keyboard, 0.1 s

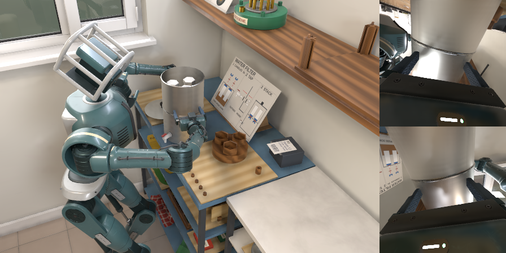R -9 911 1370, -23 1 97, -97 2 -23, 110. L -53 909 1560, 23 1 -97, 97 -1 23, 110. Base. Camera 1108, 0 59 81, 100 0 0

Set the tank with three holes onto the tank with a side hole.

R> d1 s4 x1 L> a1 w4
